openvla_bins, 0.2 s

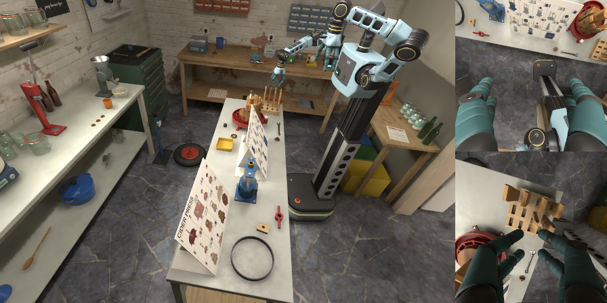R 391 -543 1824, -7 75 66, 99 -3 14, 21, tips 19 -19 131, 19 19 131, -19 19 131, -19 -19 131. L 458 -418 1086, -5 75 66, -2 -66 75, 112, tips 19 66 131, 19 -66 131, -19 -66 131, -19 66 131. Base. Camera 1022, 6 -75 -66

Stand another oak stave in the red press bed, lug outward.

153 125 154 127 153 150 48 128 128 128 128 128 128 128 128 128 128 128 128 128 128 128 128 128 128 255 128 128 128 128 128 128 128 128 128 128 128 128 128 128 128
